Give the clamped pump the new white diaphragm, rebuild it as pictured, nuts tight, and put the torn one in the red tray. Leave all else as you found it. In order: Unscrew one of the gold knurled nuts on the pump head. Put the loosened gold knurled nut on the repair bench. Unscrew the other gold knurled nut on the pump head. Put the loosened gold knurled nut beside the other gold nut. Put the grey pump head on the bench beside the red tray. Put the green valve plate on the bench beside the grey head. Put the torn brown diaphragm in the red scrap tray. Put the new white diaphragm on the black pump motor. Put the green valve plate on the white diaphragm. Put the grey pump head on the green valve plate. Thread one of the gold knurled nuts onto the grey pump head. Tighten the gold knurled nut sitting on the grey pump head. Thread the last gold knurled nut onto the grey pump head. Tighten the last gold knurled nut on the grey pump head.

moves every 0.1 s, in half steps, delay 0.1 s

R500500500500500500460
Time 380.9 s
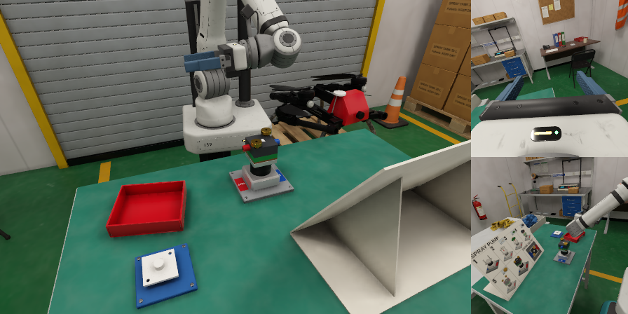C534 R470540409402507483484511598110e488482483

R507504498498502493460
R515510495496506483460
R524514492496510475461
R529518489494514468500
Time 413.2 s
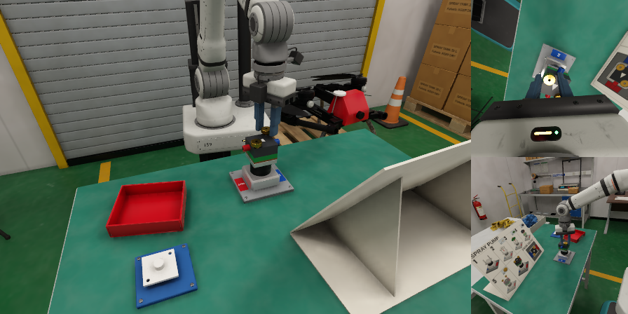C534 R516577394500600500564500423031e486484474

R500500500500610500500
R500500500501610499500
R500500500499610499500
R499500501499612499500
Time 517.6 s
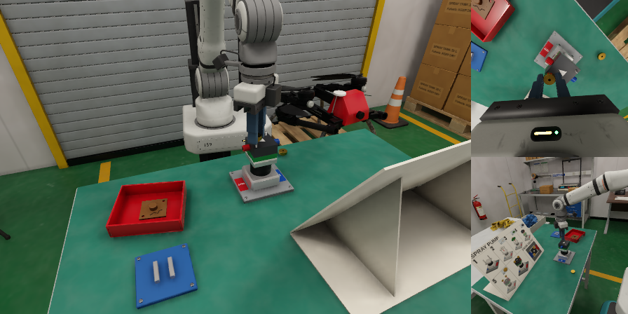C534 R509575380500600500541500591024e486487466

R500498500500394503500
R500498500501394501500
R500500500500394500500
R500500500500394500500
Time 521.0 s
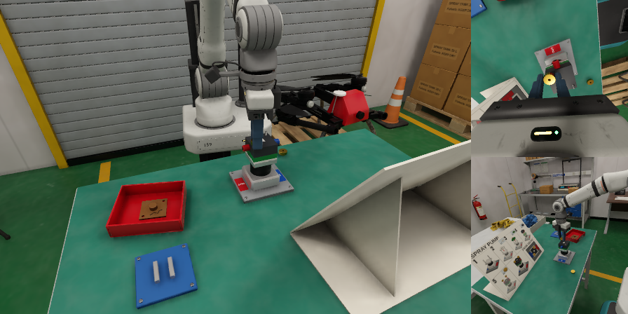C534 R509578380500600500506500600024e486487465

R501502501500614500500
R501502501500616497500
R501502501500616497500
R500502500500614497500
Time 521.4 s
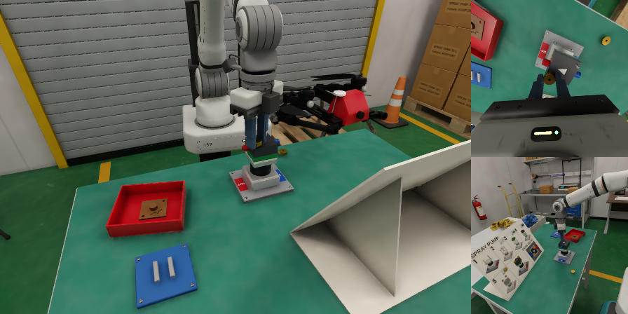C534 R509578380500600500584500554024e486487465

R500502500501614499500
R500502500501614499500
R500502500500614497500
R500500500499614499500
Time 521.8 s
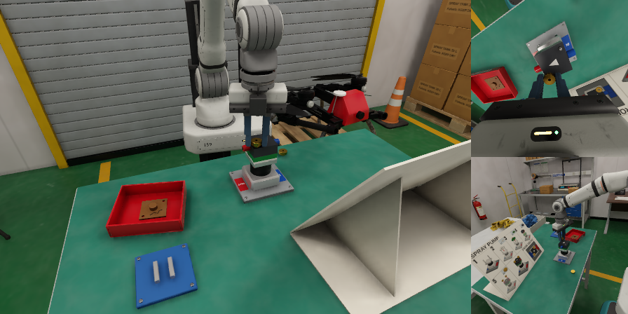C534 R509578380499600500596501474024e486488464

R500500500499614499500
R500500500500614497500
R500500500499614499500
R500500500499614499500
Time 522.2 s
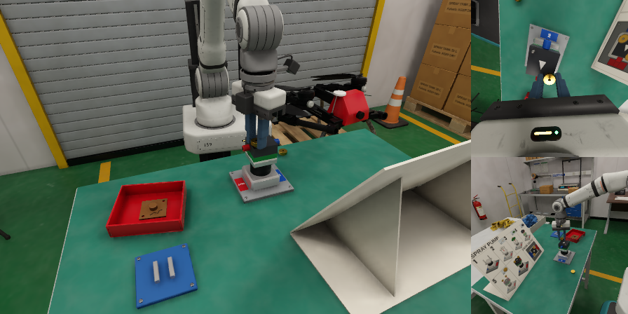C534 R509578380499600501554501416024e486488464

R500500500499614499500
R500500500499614499500
R500500500499612499500
R500500500499612499500
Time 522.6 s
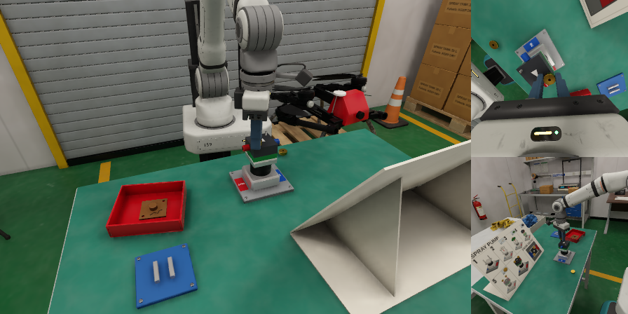C534 R509578380500600501464501407024e486488464

R500500500497614500500
R500500500497606500510
R500500500497560500507
R500500500497504500500
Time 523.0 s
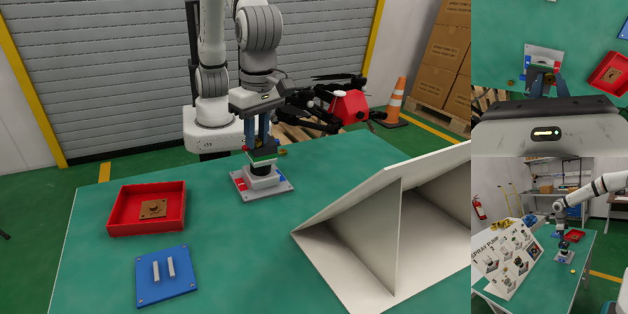C534 R509578380500600500413500450025e486488464

R500500500500448500500
R500498500500410500500
R500500500499392501500
R500500500499388501500
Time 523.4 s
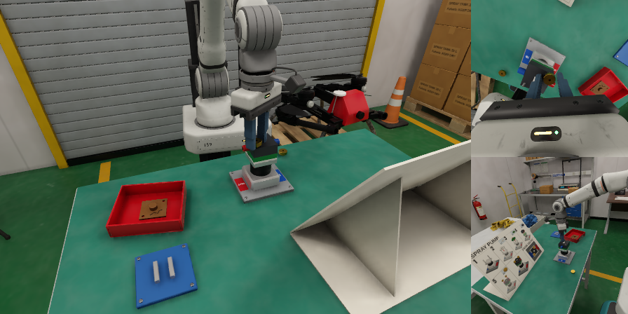C534 R509578380500600500452500412031e486487465

R500500500501388501500
R500500500501390501500
R500500500500390500500
R500498500500390500500
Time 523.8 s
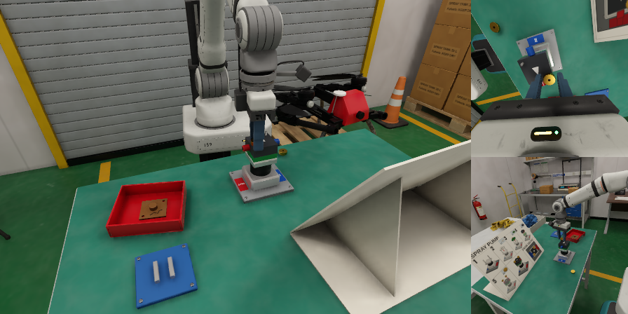C534 R509578380500600500532500405031e486488465

R500498500500390500500
R500500500501388501500
R499500501500388503500
R500500500499390501500
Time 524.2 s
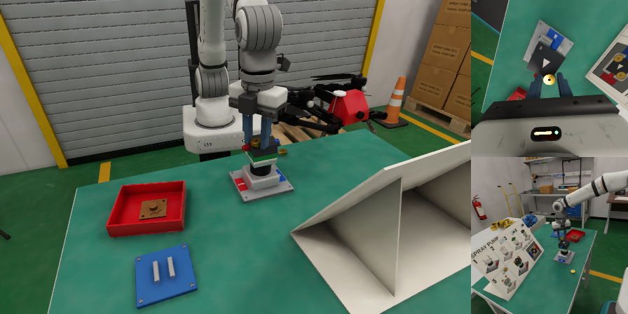C534 R509578380500600500591500458031e486488465

R500500500500390500500
R500500500501390501500
R500500500501388501500
R500498500500388500500
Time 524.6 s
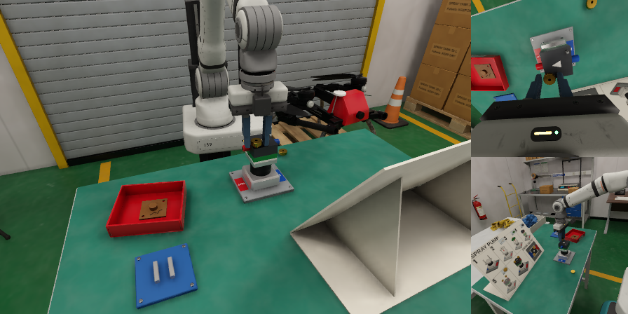C534 R509578380500600500596500527031e486488465

R499498501500390500500
R500500500499390501500
R501500501499390501500
R500500500501390501500
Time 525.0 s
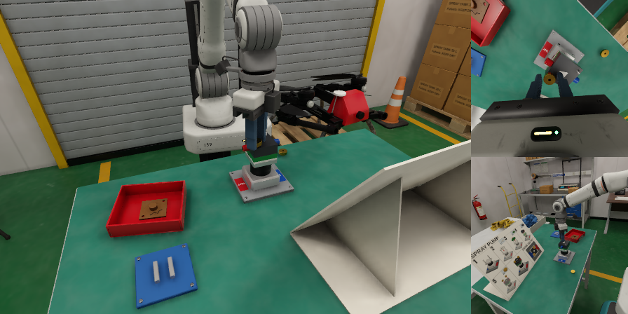C534 R509578380500600500537500593031e486487465

R500500500501388501500
R500500500500388500500
R499498501500390500500
R499498501499390501500
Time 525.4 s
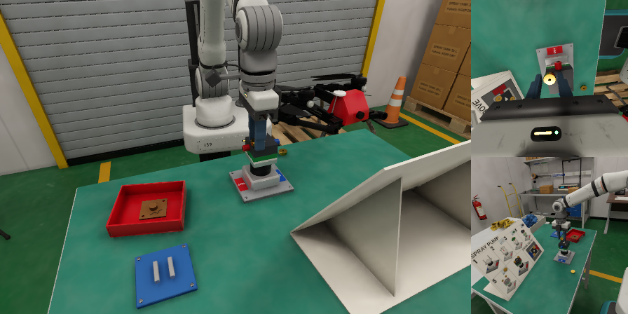C534 R509578380500600500457500590031e486488465

R500500500499390501500
R500500500500388500500
R500500500501388501500
R501500499500396500487
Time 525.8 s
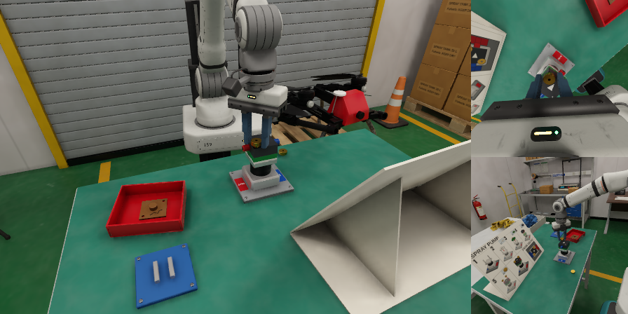C534 R509578380500600500405500531031e486488465

R501500499500428500500
R499500501500462500500
R500500500499484501500
hold
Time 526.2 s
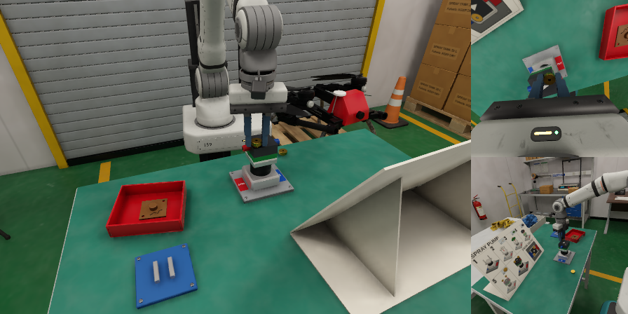C534 R509578380500600500400500495024e486488464

R500500500500500500492
hold
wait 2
R500500500500548500500
R500500500500594500500
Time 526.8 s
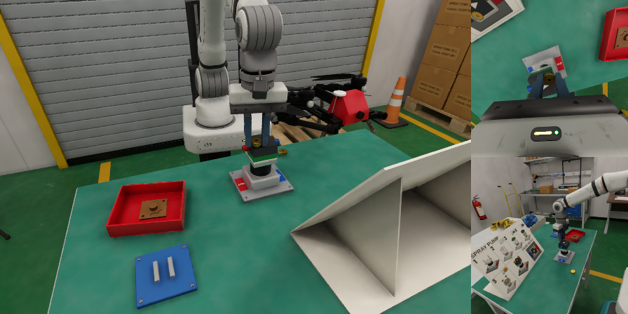C534 R509578380500600500400500508023e486488465

R500500500500612500500
R500500500499612499500
R500500500499614499500
R500500500499614499500
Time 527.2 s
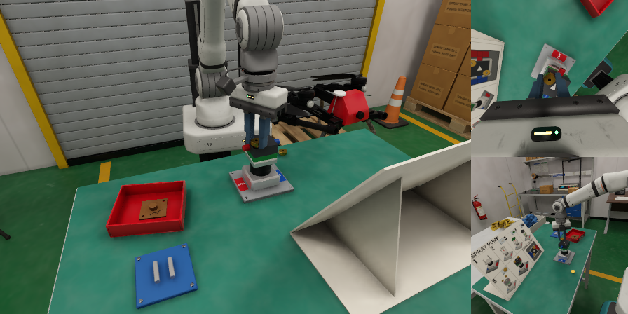C534 R509578380499600500430500572023e486488465

R500500500500614497500
R500500500499614499500
R500500500499614499500
R500500500499614499500
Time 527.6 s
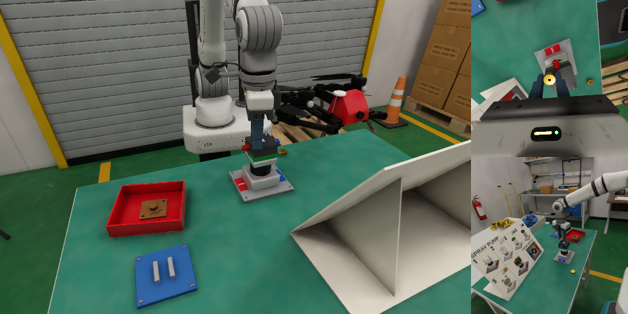C534 R509578380500600500517500599023e486488464

R500498500499614499500
R500498500500614500500
R500498500500612500500
R500498500499612499500
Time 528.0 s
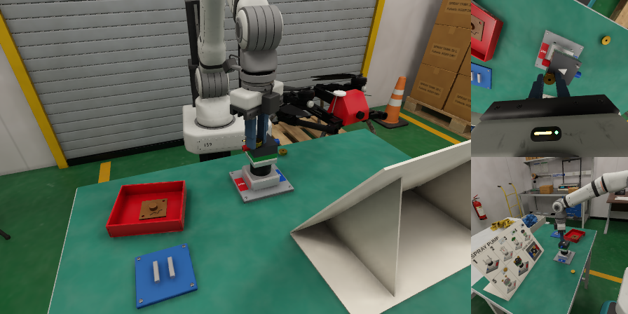C534 R509578380500600500584500554023e486488464

R500498500499614499500
R500498500499614499500
R500498500500614497500
R500498500500614497500
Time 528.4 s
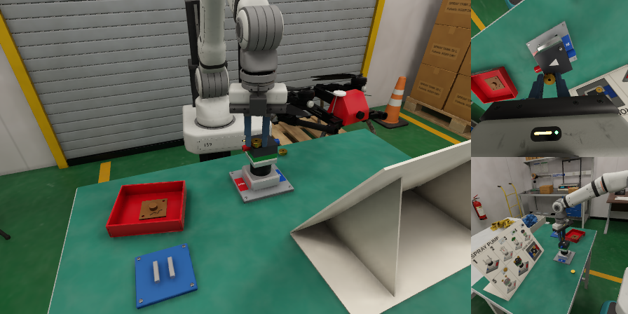C534 R509578380499600500596500474023e486488465

R500498500499614499500
R500498500499614499500
R500498500499614499500
R500498500499614499500
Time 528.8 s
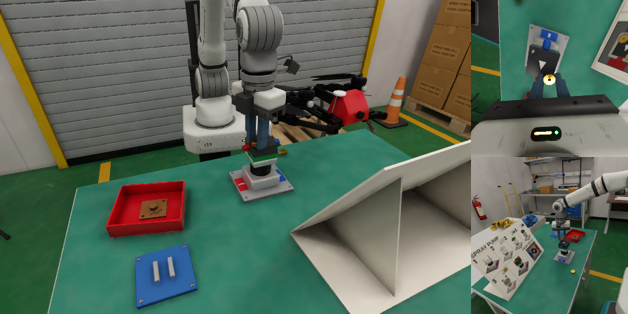C534 R509578380499600500554501416023e486488464

R500498500499614499500
R500498500499614499500
R500498500499614499500
R500498500499614499500
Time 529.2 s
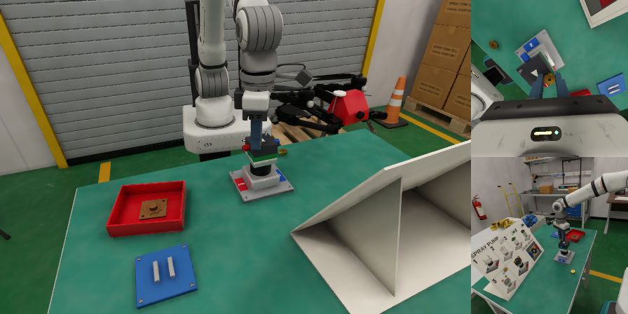C534 R509578380500600501464500407023e486488464

R500498500499614499500
R500498500499604499510
R500498500500558500508
R500498500500504500500
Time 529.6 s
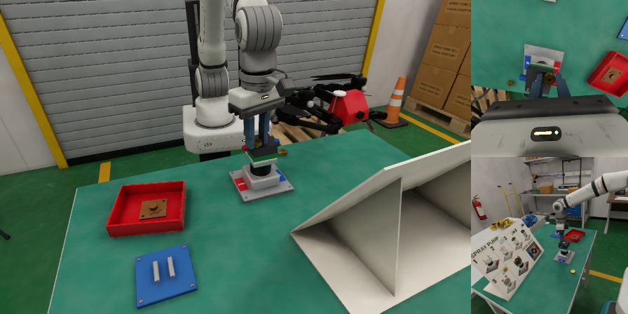C534 R509578380500600500414500449030e486488465

R500500500500448500500
R500500500500410500500
R500500500499392501500
R501500501499390501500
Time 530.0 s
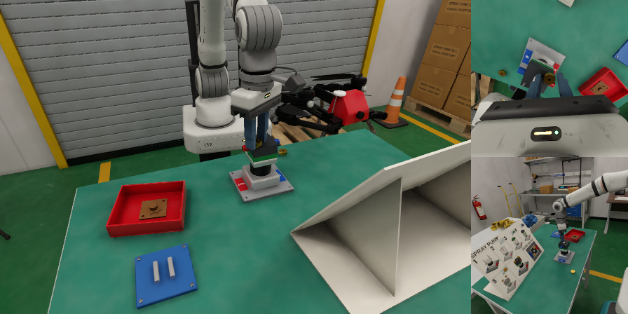C534 R509578380500600500452500412031e486488465

R501500501501390501500
R500500500501388501500
R499500499500388500500
R499500501500390500500
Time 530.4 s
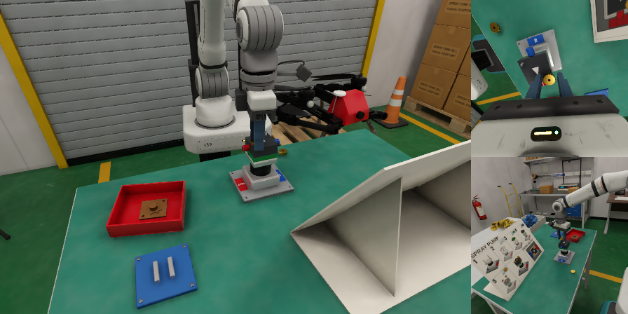C534 R509578380500600500532500405031e486488465

R499500501501390501500
R500500500501390501500
R500500500500390500500
R500500500500388500500
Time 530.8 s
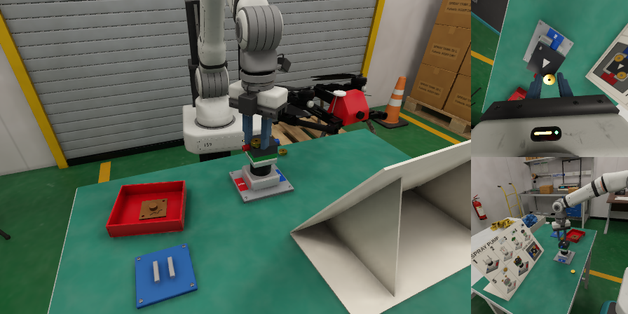C534 R509578380500600500590500457031e486488465

R500500500499388501500
R500500500499390501500
R500498500501390501500
R500498500501388501500
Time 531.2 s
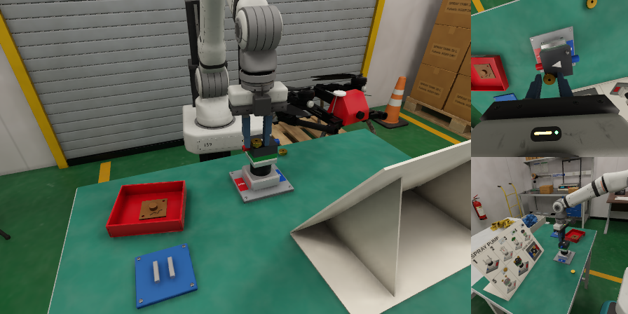C534 R509578380500600500593500537031e486488465

R500500500500388500500
R500500503500390500500
R500500500499390501500
R501500499500390503500
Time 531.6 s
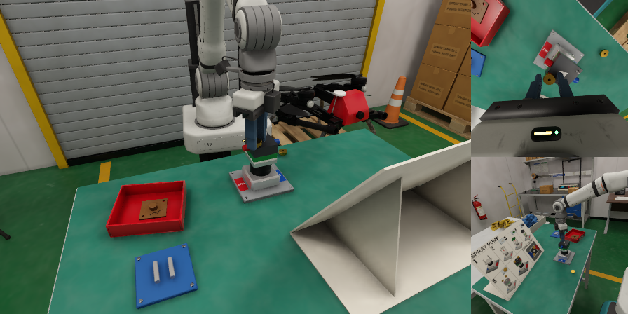C534 R509578380500600500537500593031e486488465

R500500500500390503500
R500500500500388500500
R499500501500388500500
R500498500500390500500
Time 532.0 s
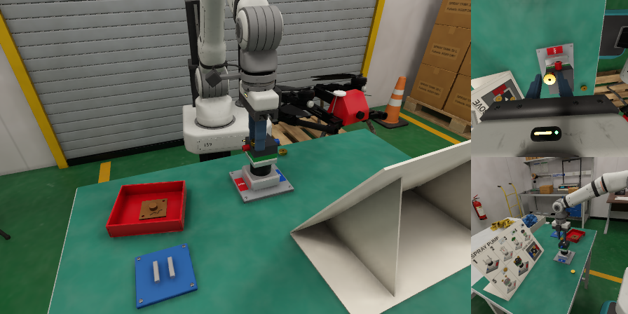C534 R509578380500600500467500594031e486488464

R500498500500390500500
R500500500500390500500
R500500500500390503500
R500500500499394501487
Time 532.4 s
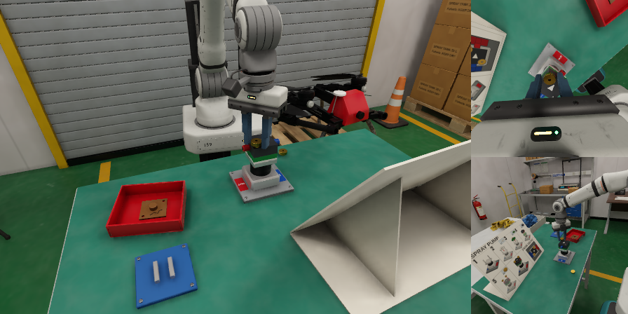C534 R509578380500600500409500541031e486488465

R500500500500426500500
R499500501500462500500
R500500500500486500500
hold
